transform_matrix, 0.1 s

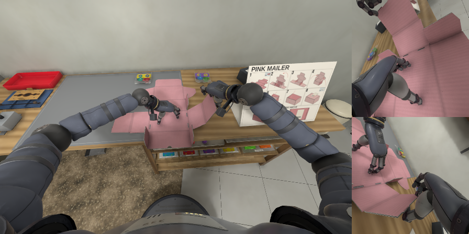R 568 -174 141, 37 -2 -93, 73 62 28, 34, tips 15 13 110, 15 80 111, 6 44 74, -10 40 66, -21 39 59. L 549 25 15, 2 -1 -100, -37 93 -2, 95, tips 13 9 124, 21 -99 126, 4 -103 124, -12 -101 121, -28 -99 105. Base. Head -2 52. Camera 122 -2 580, 62 -2 -79, -3 -100 0
right matrix: -0.574 0.730 0.369 0.568 0.780 0.625 -0.022 -0.174 -0.247 0.276 -0.929 0.141; gripper: 0.034; thumb: 0.015 0.013 0.110; index: 0.015 0.080 0.111; middle: 0.006 0.044 0.074; ring: -0.010 0.040 0.066; little: -0.021 0.039 0.059
left matrix: -0.930 -0.367 0.017 0.549 -0.368 0.930 -0.014 0.025 -0.011 -0.019 -1.000 0.015; gripper: 0.095; thumb: 0.013 0.009 0.124; index: 0.021 -0.099 0.126; middle: 0.004 -0.103 0.124; ring: -0.012 -0.101 0.121; little: -0.028 -0.099 0.105
base: 0.000 0.000 0.000
head: -0.029 0.909

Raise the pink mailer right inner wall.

right matrix: -0.575 0.731 0.367 0.570 0.780 0.625 -0.022 -0.129 -0.245 0.273 -0.930 0.164; little: -0.021 0.040 0.059
left matrix: -0.931 -0.365 0.000 0.547 -0.365 0.931 0.001 0.027 0.000 0.001 -1.000 0.002; gripper: 0.091; thumb: 0.015 0.006 0.124; middle: 0.004 -0.101 0.125; little: -0.027 -0.101 0.104
